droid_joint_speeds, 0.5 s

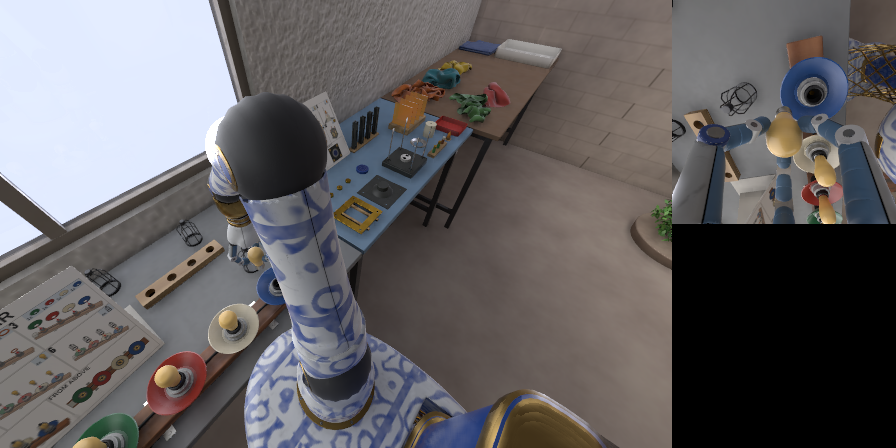R joints 23 12 9 124 -2 43 -152, 411 -96 1004, 2 0 -100, -75 66 -2, 37, tips 0 -26 146, 23 13 146, -23 13 146. Torso joints 581. Base. Camera -12 90 1603, 41 -51 -76, -78 -62 0

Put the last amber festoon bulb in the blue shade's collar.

[0.15, -0.15, 0.01, 0.35, 0.02, -0.20, -0.54, 0.85, 0.000, 0.000, 0.000, 0.000, 0.000, 0.000, 0.000, 0.000, 0.000, 0.000, 0.000, 0.000, 0.000]
